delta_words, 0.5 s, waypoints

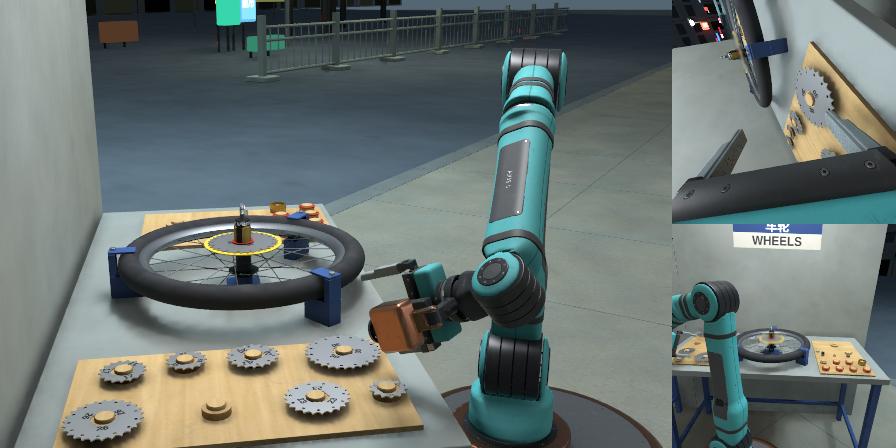R 73 489 1166, -76 37 53, 30 93 -22, 110. Camera 601, 0 28 96, 100 0 0

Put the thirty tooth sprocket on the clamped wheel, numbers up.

R left 30 down 37 away 21
